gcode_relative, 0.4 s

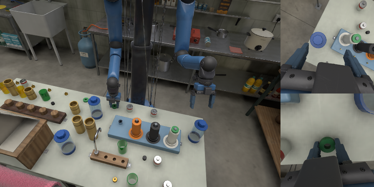R 312 -240 14, 0 0 -100, -22 -98 0, 40. L 584 236 294, 42 -2 -91, -4 -100 0, 94. Base. Camera 1099 -192 925, -70 12 -70, 12 99 6

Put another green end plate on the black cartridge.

T1 G91 G1 X8.2 Y7.2 Z28.8 A0.0 B0.0 C0.5 S29.7
